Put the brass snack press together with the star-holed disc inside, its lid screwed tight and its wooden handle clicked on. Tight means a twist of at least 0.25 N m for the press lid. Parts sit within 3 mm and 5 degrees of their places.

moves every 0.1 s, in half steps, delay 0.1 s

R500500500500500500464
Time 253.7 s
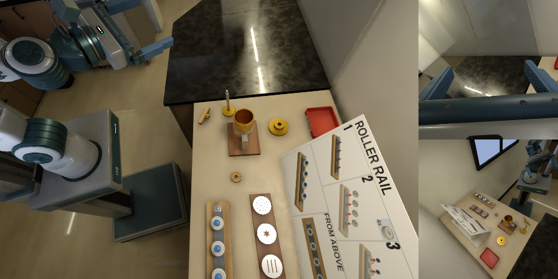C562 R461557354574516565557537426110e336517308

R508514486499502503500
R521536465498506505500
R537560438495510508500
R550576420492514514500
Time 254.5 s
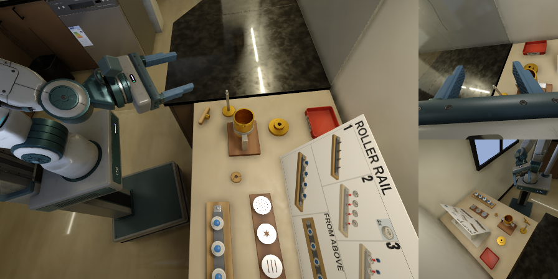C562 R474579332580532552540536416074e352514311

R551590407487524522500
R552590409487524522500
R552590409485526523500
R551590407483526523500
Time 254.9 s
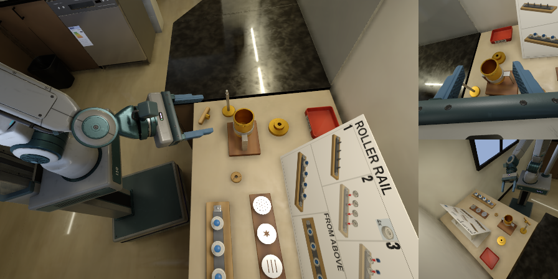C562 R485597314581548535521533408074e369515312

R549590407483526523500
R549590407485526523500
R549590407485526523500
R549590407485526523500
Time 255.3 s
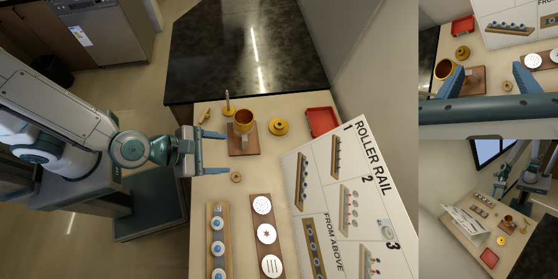C562 R495616295576563515499524403074e388519312

R548588410485524523500
R548590410486524520500
R548590410487522517500
R546590411487520517500
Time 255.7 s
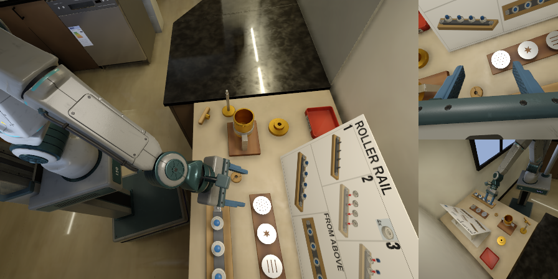C562 R505634277566575496480513403074e407529311

R547588413487520517500
R548588416488518515500
R545580430491514512500
R536566446496508506500
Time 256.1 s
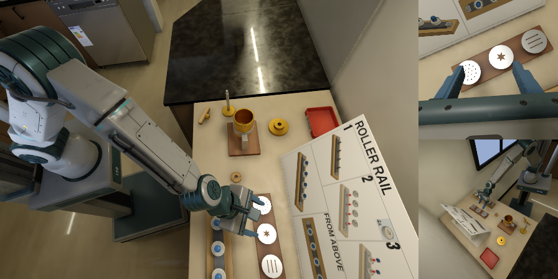C562 R515652259556581482467502405074e426545309

R523542470
R510518488
R504502499500500500500
hold
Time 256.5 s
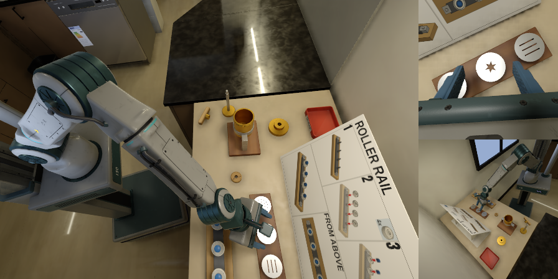C562 R519660253554582480465500406074e434555307

hold
R507526495
R513550489
R515560488
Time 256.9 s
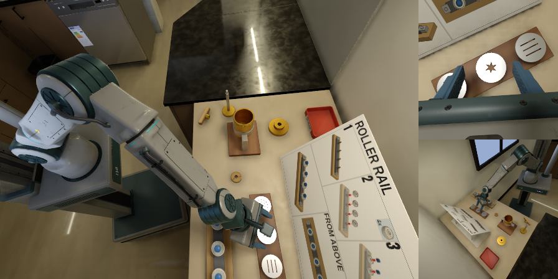C562 R519662253554582480465500406074e435556307

R510546492
R502524499
R500508500
hold
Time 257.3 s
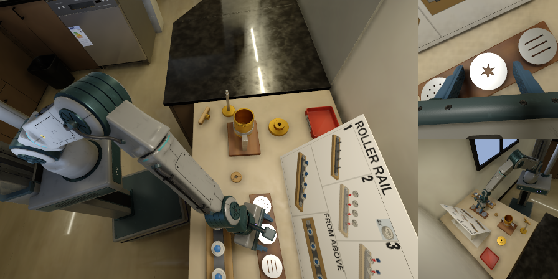C562 R521670252554582480465500406074e439562302

hold
R500500500
R500500500500500500460
R500500500500500500460
R500500500500500500460
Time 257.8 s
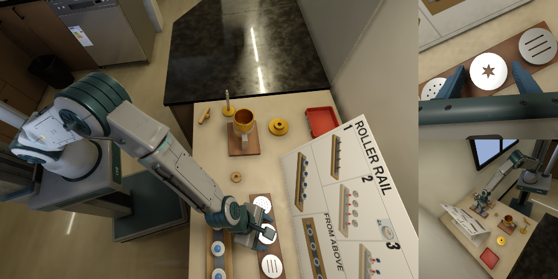C562 R521670252554582480465500406057e439562302

R500500500500500500490
R500494500500500500490
R498464505500500500490
R495430515500496500500
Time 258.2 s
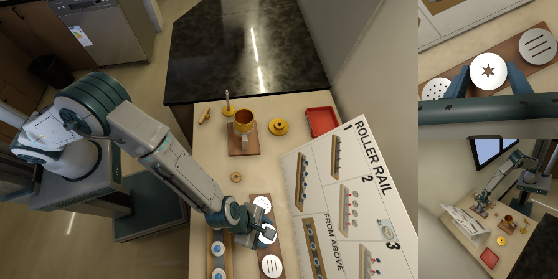C562 R521670252554582480465500406057e439562302

R487400539500486500500
R479392565500474500500
R472396587500464500500
R467408602500458500500e431422534
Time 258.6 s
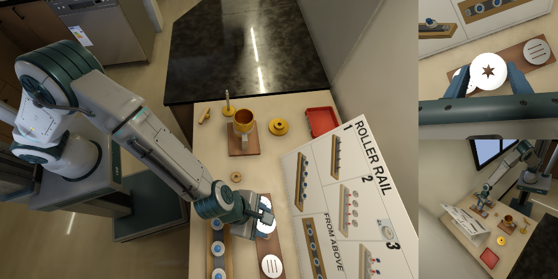C562 R518650261556582487477500403057e431550309

R463422614500454500500
R460432623501450502500
R458442628501448502500
R456448631501448502500
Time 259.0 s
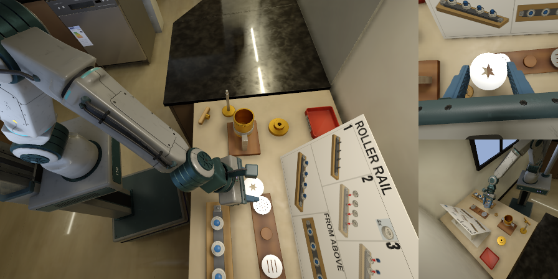C562 R510635284557582505508500400057e417536314

R458456635500450500500
R456462635500454500500
R458472635500458500500
R460478630501464502500
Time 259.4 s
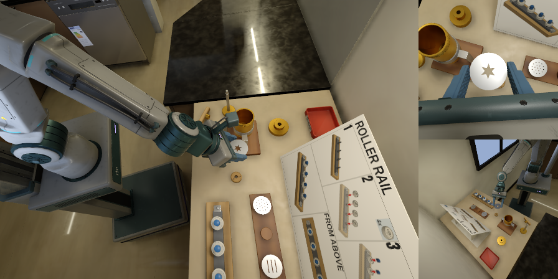C562 R502626310553582522540499408057e405527318

R472488608501474502500
R483498581500484500500
R492502543
R497502516502498499500
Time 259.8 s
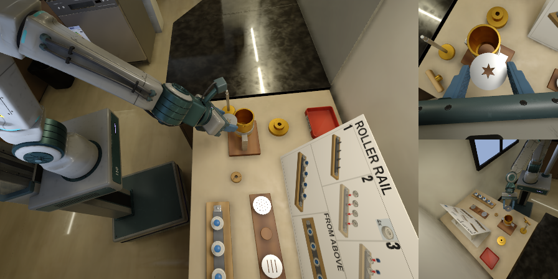C562 R496625330548582531555499416057e399524322

hold
R501500497
hold
R514502508
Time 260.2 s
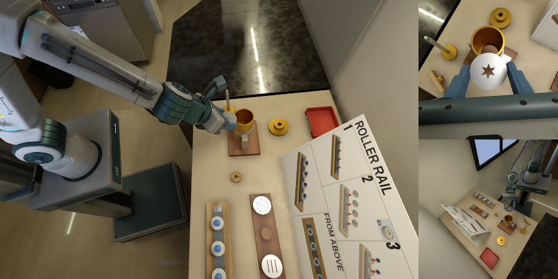C562 R496625331548582531555500416057e398524322

R536506523
R555516535
R561528537
R550532531500500500500
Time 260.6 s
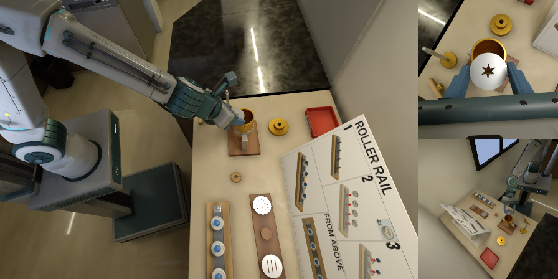C562 R504627336548582531555500416057e403527325

R532530518
R514522510
hold
hold
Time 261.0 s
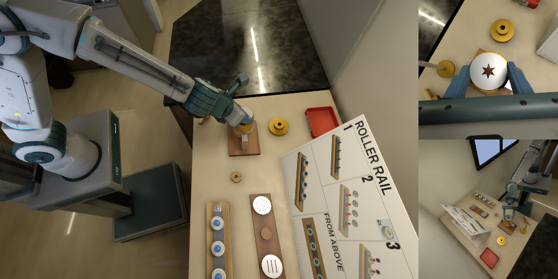C562 R510633339548582531555500416057e411532328

hold
hold
R500500500500500500518
hold
hold
